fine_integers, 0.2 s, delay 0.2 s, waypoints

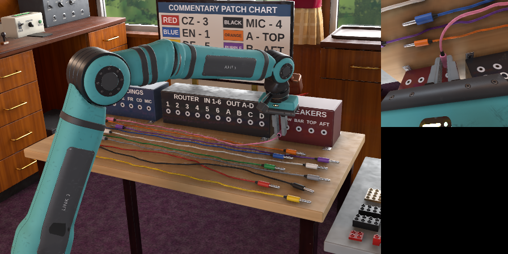R 894 -134 60, 22 7 -97, -29 96 0, 13. Camera -293 -977 648, 64 68 -36, 71 -70 -5
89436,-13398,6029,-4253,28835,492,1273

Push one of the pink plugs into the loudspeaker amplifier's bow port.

90850,-13109,5829,-4252,28839,489,702
